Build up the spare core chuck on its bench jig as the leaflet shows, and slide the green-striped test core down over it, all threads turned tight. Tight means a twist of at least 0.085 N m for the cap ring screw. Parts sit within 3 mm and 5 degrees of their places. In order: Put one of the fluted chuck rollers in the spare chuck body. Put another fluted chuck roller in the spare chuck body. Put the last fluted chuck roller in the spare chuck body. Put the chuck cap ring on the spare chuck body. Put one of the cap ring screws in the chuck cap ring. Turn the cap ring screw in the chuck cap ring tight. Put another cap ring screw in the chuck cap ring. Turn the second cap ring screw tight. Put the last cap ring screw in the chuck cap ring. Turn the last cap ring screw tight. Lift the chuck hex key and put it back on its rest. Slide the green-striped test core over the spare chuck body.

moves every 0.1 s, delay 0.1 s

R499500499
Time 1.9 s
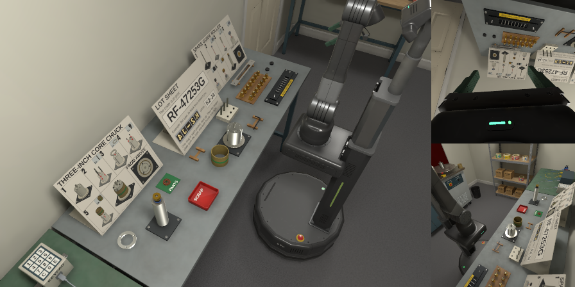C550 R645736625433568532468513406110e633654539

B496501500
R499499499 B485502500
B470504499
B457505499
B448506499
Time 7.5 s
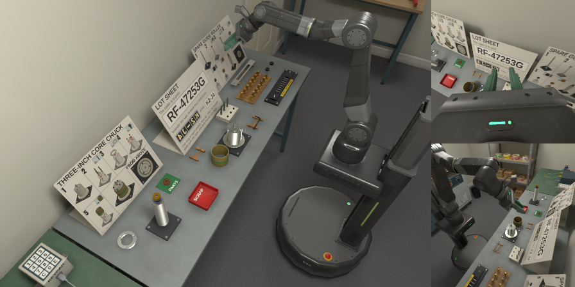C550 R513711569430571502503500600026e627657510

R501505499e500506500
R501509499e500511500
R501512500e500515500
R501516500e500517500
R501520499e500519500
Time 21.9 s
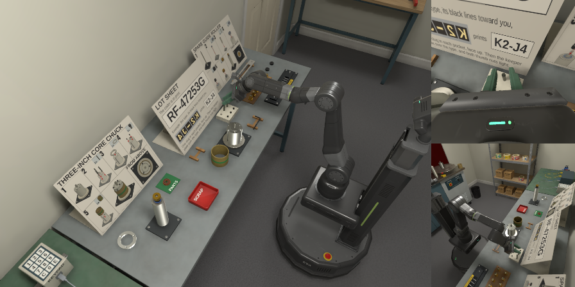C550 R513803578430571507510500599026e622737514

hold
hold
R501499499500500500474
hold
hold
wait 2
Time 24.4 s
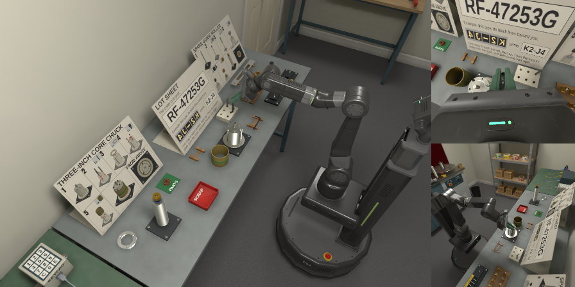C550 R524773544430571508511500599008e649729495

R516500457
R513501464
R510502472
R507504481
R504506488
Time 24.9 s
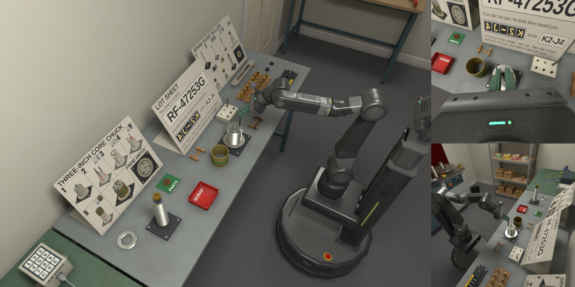C550 R530774524430571508511500599008e660729492

R502504494
hold
hold
hold
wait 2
R500501501
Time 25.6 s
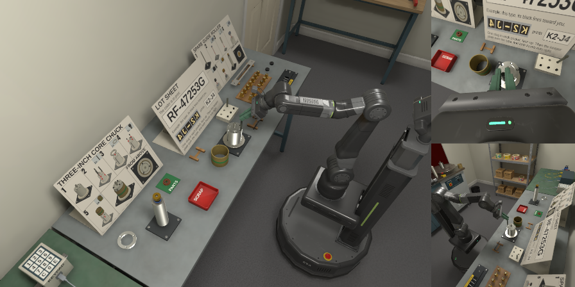C550 R531776522430571507510500599008e661729492

hold
R500500500
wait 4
R501501500
R501503500
R500504500
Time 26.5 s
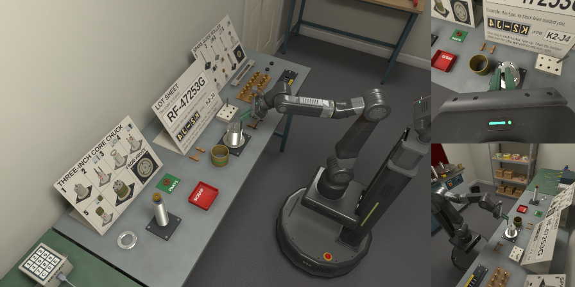C550 R531777522430571507510500599008e661729492

R500505500
R500505500
hold
hold
R501500500
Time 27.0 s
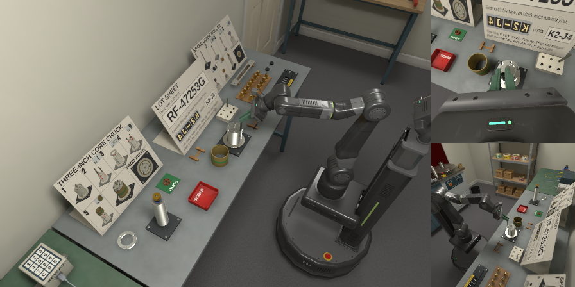C550 R531779522430571507510500599008e660729493

hold
R501501500
R500509501
R500519501
R500526500
R501527500
R501523501
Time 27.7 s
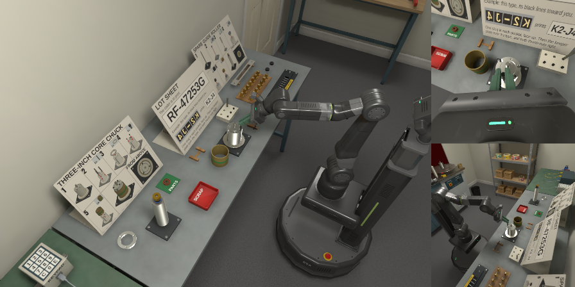C550 R531788522430571507510500599008e659729493

R501516501
R501508500
R501503500
hold
hold
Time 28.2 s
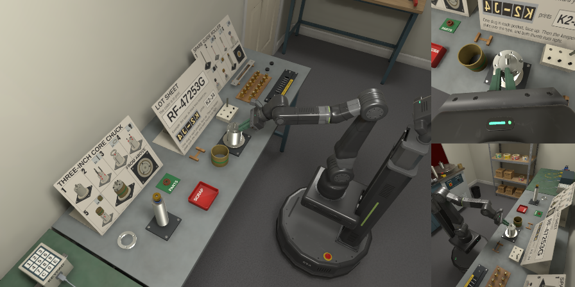C550 R531794522430571507510500599008e658729493

R500499500500500500510
R500499500500500500509
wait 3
R501500501
hold
hold
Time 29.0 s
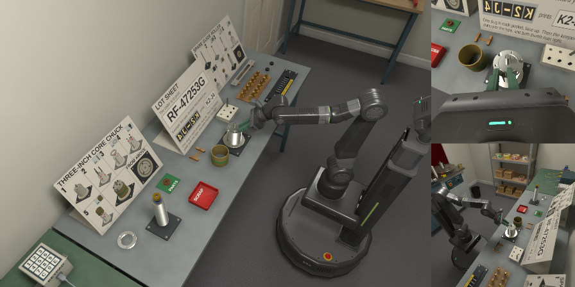C550 R531794522430571507510500599017e658729493

hold
R501488502500502499500
R502478506500506499509
R506482521500513498500
R510492538500519498500
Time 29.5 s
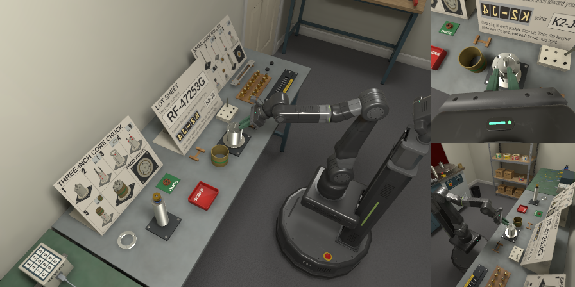C550 R532788524431572512517500599017e659729493

R513497549500525499500
R515498554500529500500
R512500557501530501500
R507502557502529502500
R497504554502521502500
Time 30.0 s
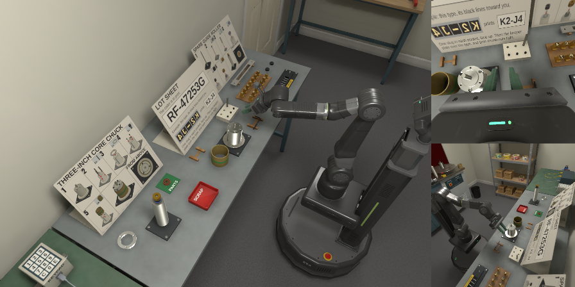C550 R539787553446572543562500578026e652729494

R486505550502512501500
R475508545501506501500
R467509539
R467510532
R472510525501500500500
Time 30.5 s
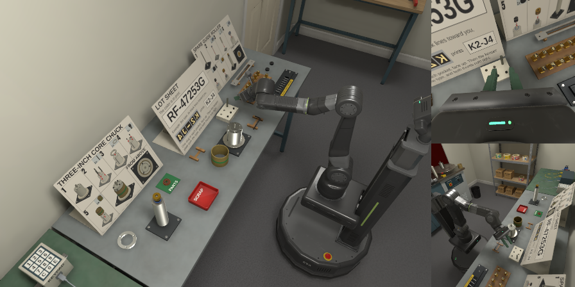C550 R527791578453571552575500566026e631733503

R480510518
R488509511
R496505505
R500501501
hold
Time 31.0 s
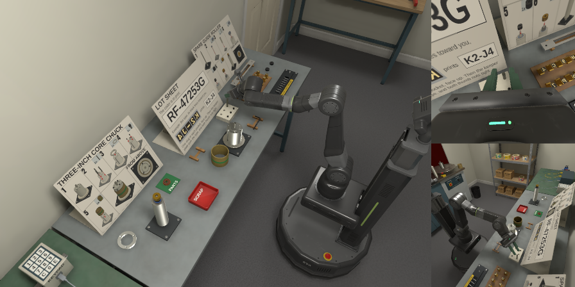C550 R520795585453571553575500566026e623735507

hold
hold
hold
R502499499
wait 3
R498505502
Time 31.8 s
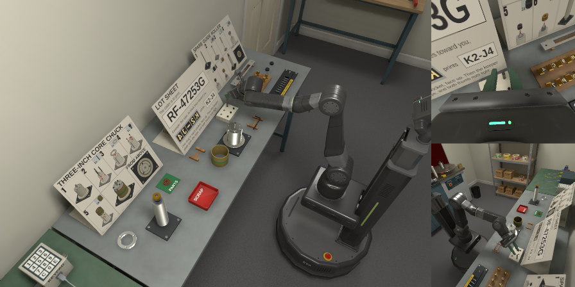C550 R520796585453570553575500566026e624735507

R496511504
R496514505
R498513503
R499511501
R500509500
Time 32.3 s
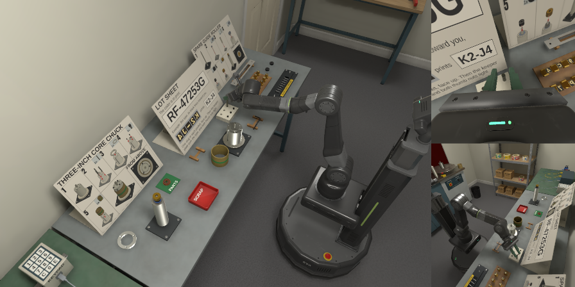C550 R518803587453571553575500566026e620737509

R501505500
hold
hold
R501498499500500500474
hold
hold
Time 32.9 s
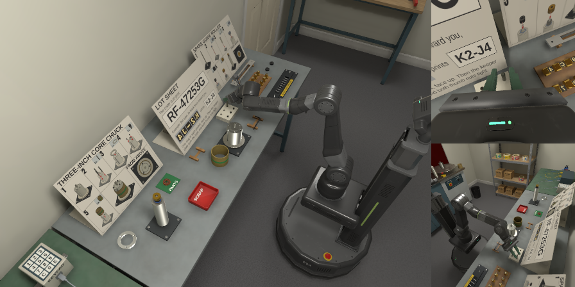C550 R518804587453571553575500566025e620737509

hold
hold
hold
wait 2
R501488500
R501475499
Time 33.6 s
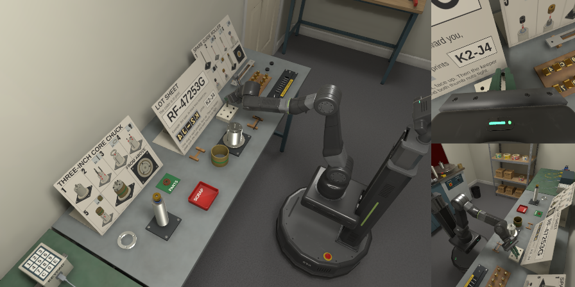C550 R518802587453571553575500566008e620737509

R501463492500501500500
R501457485500503500500
R501457477500504500500
R501462470500503500500
R501472462500504500500
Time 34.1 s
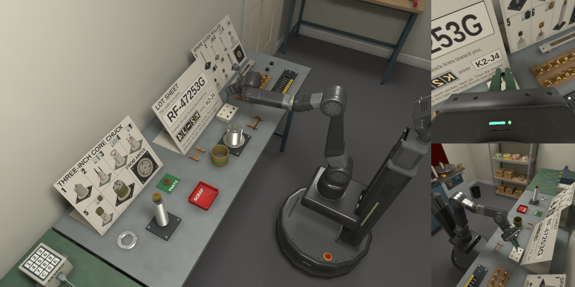C550 R518781577456571555578500563008e625734503

R502481455500504500500
R502489451500504500500
R501493450500504501500
R501497450500503500500
R501498450500503500500
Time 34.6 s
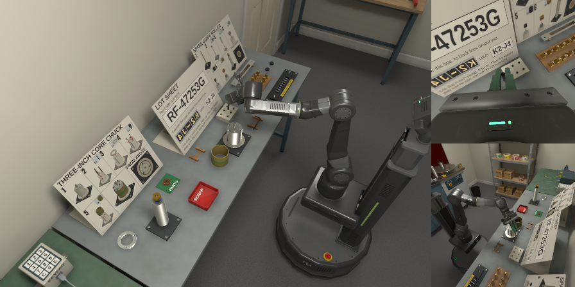C550 R518775550460570559582499557008e630732495

R501497450500504500500
R501498452499504500500
R501500460499503500500
R501502469500502500500
R501504479
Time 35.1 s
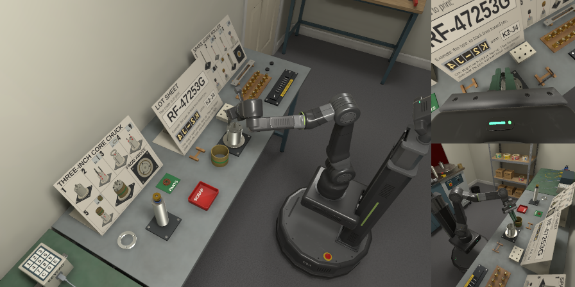C550 R517775526463570561586500551008e630732490

R501505487
R501504494
hold
hold
hold
hold
